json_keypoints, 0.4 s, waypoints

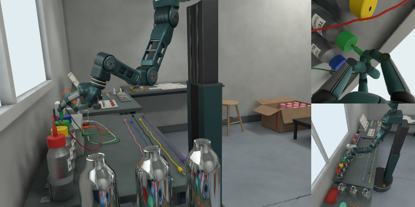R 601 292 254, 89 -1 -45, 45 -1 89, 16, tips 0 30 105, 9 5 152, -8 5 152. Base. Camera 497 1277 447, -25 -95 -20, -96 26 -5
{"arm": {"points": [493.7, 293.4, 308.0, 592.5, 291.9, 237.5, 608.9, 291.6, 269.9], "thumb": [0.0, 29.7, 105.0], "index": [8.7, 5.0, 151.9], "middle": [-8.3, 4.8, 152.0]}, "base": [0.0, 0.0, 0.000]}

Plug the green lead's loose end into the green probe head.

{"arm": {"points": [494.7, 293.5, 297.9, 592.6, 292.0, 225.7, 610.8, 291.6, 261.6], "thumb": [0.0, 29.6, 105.1], "index": [-10.7, -6.6, 138.3], "middle": [11.2, -6.9, 137.6]}, "base": [0.3, 0.0, 0.000]}
